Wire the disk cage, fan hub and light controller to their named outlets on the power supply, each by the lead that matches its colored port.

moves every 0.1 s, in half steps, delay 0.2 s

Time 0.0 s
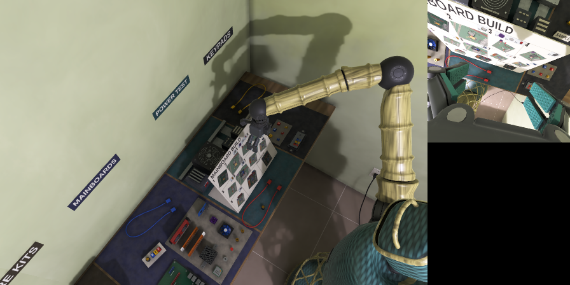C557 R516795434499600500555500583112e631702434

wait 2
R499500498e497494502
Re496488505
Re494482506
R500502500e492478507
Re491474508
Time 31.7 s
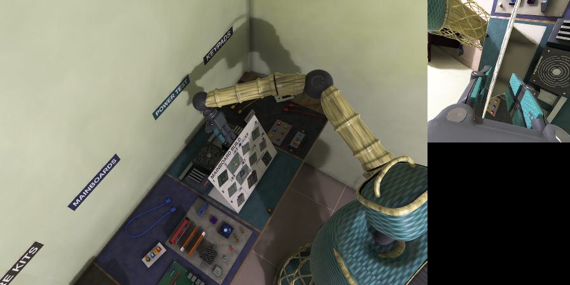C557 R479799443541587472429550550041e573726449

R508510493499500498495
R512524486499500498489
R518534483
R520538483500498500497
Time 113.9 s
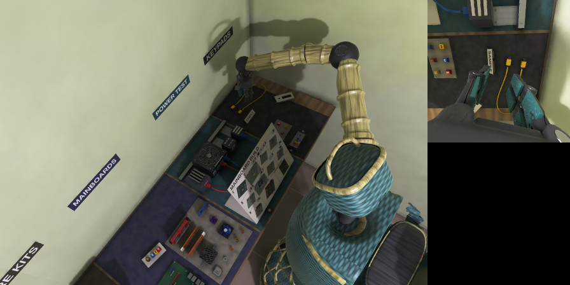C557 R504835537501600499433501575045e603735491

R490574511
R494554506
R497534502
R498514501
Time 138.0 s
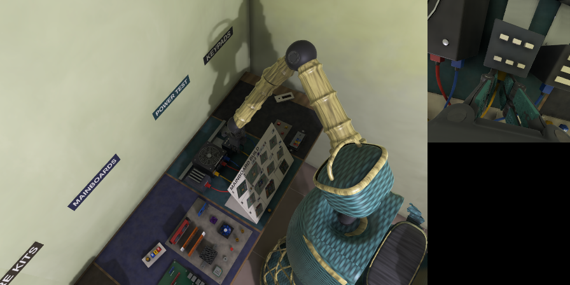C557 R490861464499600500556500583016e557704468

hold
R501500497
hold
hold
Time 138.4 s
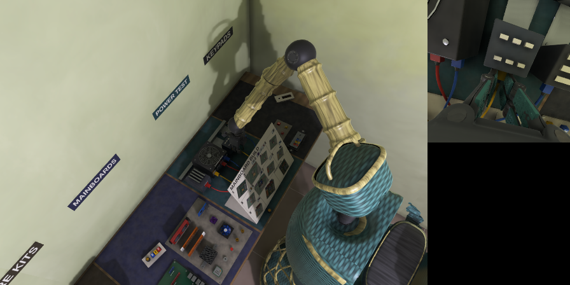C557 R490861464499600501556500583016e557704468

R501500497499498498510
R502500499499498498509
R502500499500500500500
hold
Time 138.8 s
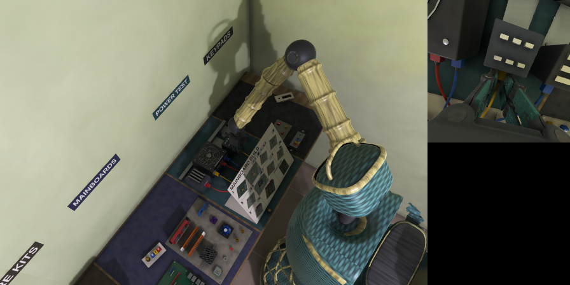C557 R490861464499600500556500583026e557704468

R502490496502500499500
R506472494505500497500
R509446492509502495500e505452469
R512420486511508491500e508434455
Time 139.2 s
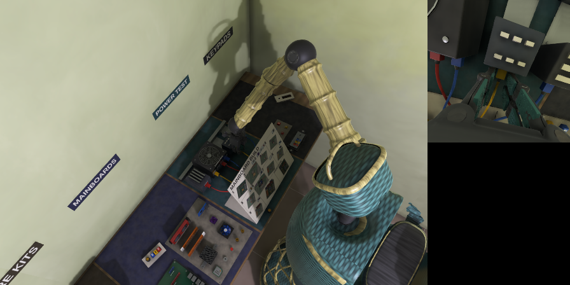C557 R491860464500600501556499583025e557701466

R512406481513518487503e501422439
R505402476515530486500e493420425
R493404472512544486505
R485406467511558484500
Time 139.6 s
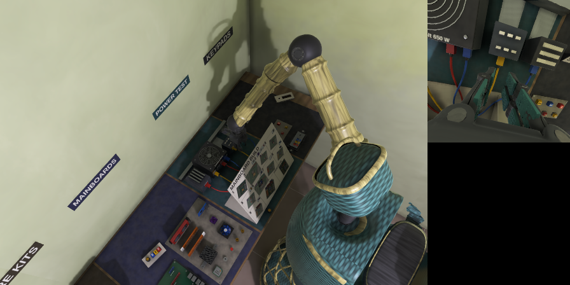C557 R493842460507599510563488576027e558685453

R482410466510564482500e473450428
R483412464509568483500e479460438
R488414461506568483504e485466444
R493416457503568482500e490470448
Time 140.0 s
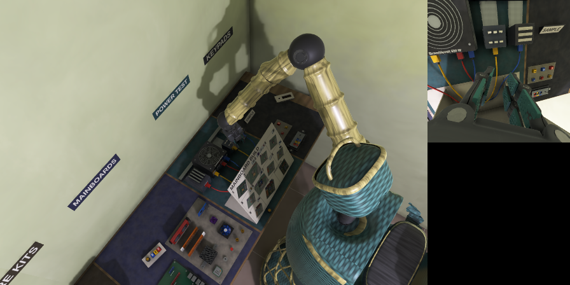C557 R491824454521597512585476547030e554675440

R502418452500568481503e496472454
R509420448499568482500e506470459
R518426445496568481500e514472466
R528434441493568481500e523472472
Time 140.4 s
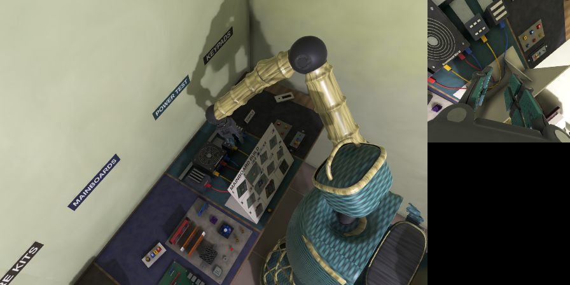C557 R490803443537593498592463493037e553666426

R533460443494558485503e524478481
R538504450494540490500
R534532463496522493500
R521534480
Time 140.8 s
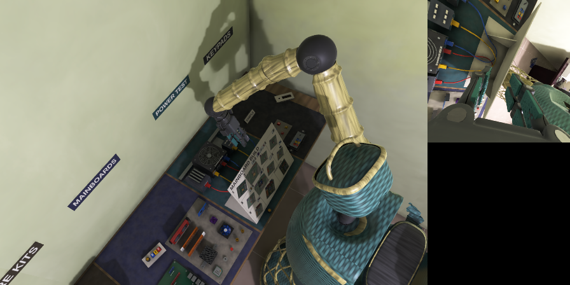C557 R497793431541588476576452456040e557661421

R510522489
hold
R502500499
hold
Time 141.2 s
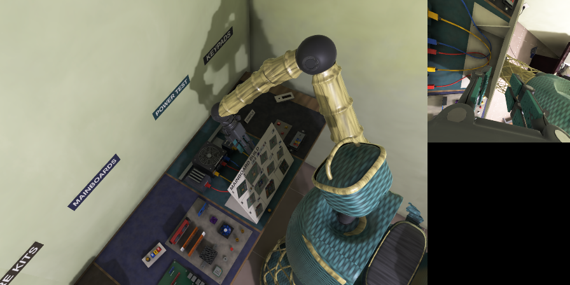C557 R501799427542587473572450452040e556661421

hold
hold
R507512496500502500495
R515526494500502500489
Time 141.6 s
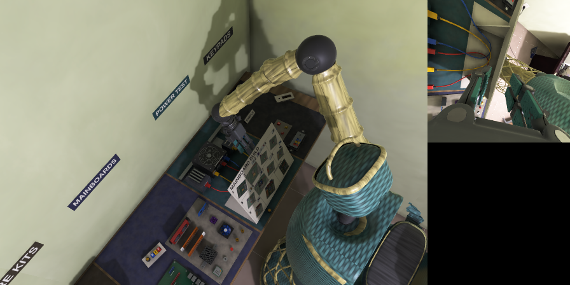C557 R501799427542587473572450452040e556662421

R518536491e495510515
R522540489498500501497
R521540488
R518536487
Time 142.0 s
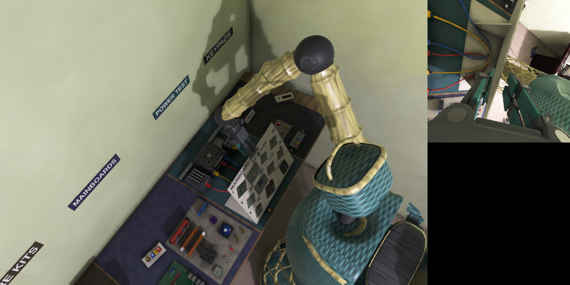C557 R504805426541587472572450451026e555663423

R513528490
R509518492
R507510496
hold
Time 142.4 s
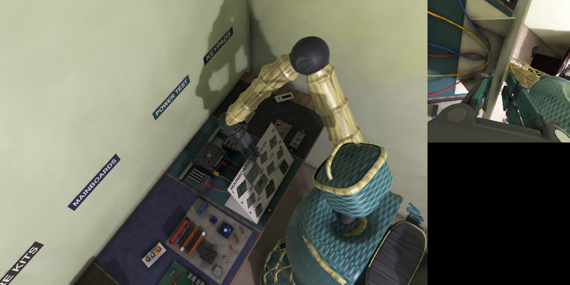C557 R507812423541587471572450451025e553665425

hold
hold
R499500498502500499474
hold
R500498500500500500500
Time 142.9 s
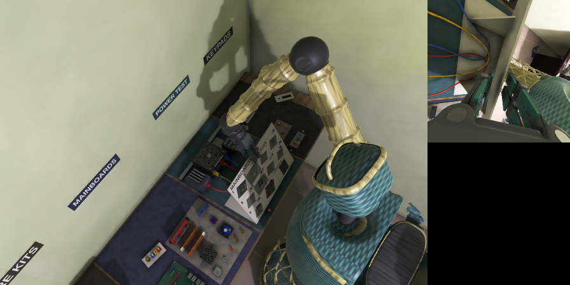C557 R508813423541587472572450451025e552665425

hold
hold
hold
R494498501
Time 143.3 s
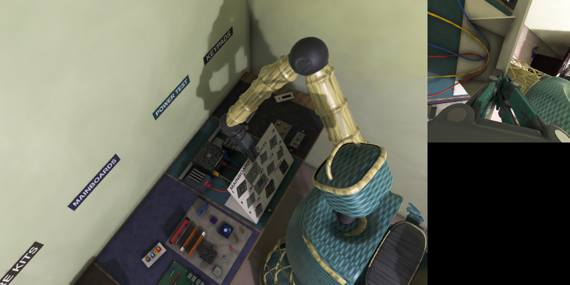C557 R508813423541587472572450451003e552665425

R485494509
R475494517
R465496523500502500500e489514513
R458496527
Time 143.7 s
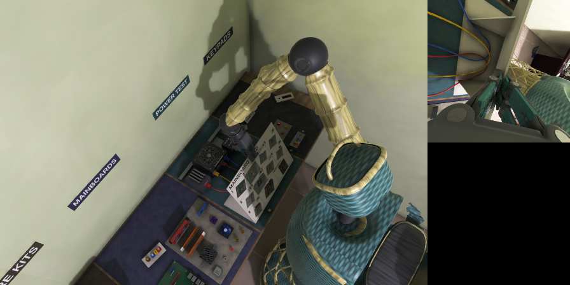C557 R506812425541587472572450451003e551666425

R456496531
R456498528
R460500526
R468502521501502502500e487516513
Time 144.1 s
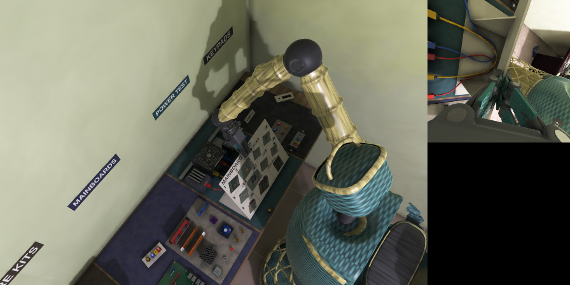C557 R498812430541586471571450451003e548669427

R479504515e493512511
R486504511e496506505
R491504505503500505500e501502502
hold
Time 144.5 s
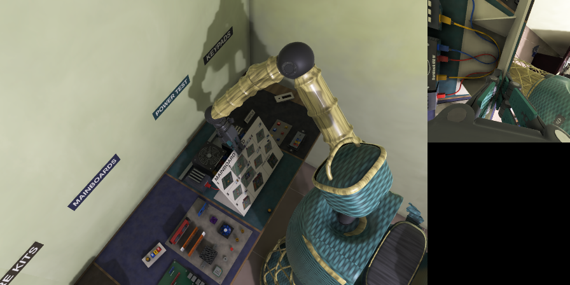C557 R492812435542586470570448451003e544673430

hold
hold
R498506501503500505524
hold
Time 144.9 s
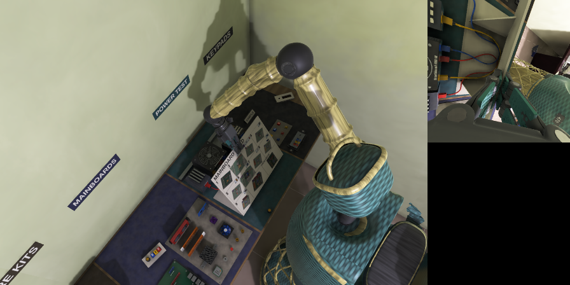C557 R491812435543585470570448451003e543674430

hold
hold
hold
hold
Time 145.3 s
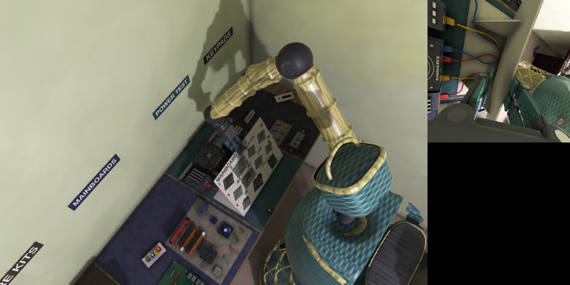C557 R491813435541586471571449450030e543674430

hold
R491484505
R483464510
R472442519501500502500
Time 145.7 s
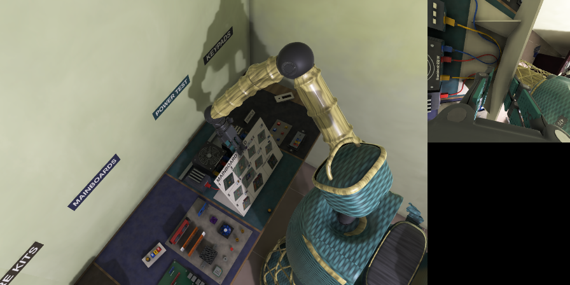C557 R490813435541586471571450450030e544674430

R467426522502500503515e520480486
R468414521508500509500e538464477
R479414515513500518532e554450465
R490420506518500526500e565442457
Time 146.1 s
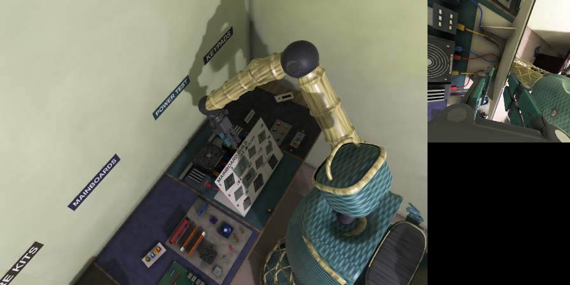C557 R484799440539588472572452449040e547670427

R496430500521500527524e572442452
R497436499521500527500
R497440502519500528519
R497444502517500525500
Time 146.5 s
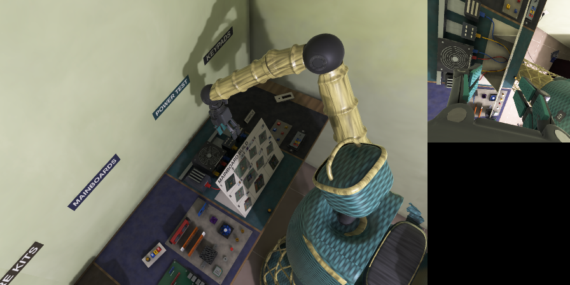C557 R482780441519597487580478444081e564656416

R498452501515500521508
R498466501512500516500
R500478500506500510500
R498490501503500505500
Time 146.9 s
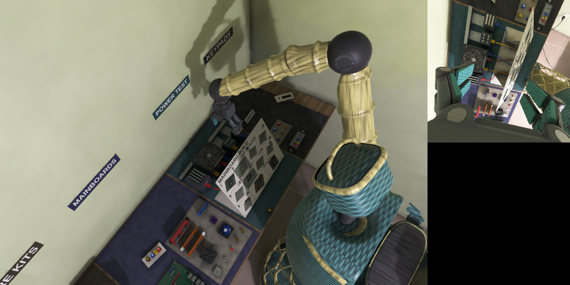C557 R482770442502600499582498442100e575649407

hold
hold
hold
hold
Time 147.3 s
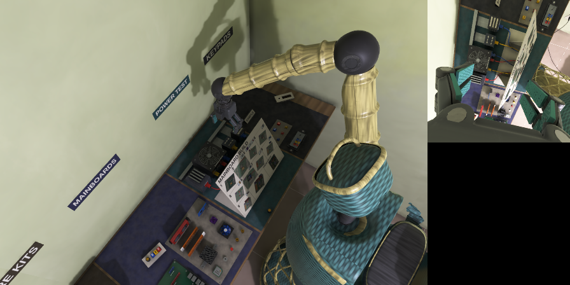C557 R481768442500600500582500442100e577648406

hold
hold
hold
hold
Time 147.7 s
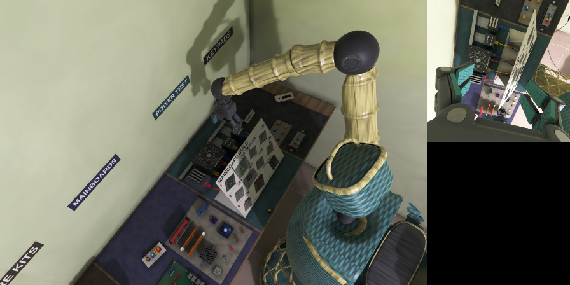C557 R481768442500600500582500442100e577648406

hold
hold
hold
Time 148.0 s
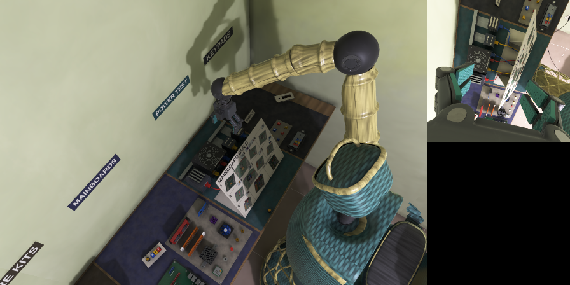C557 R481768442500600500582500442100e577648406

hold
hold
hold
hold
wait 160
done
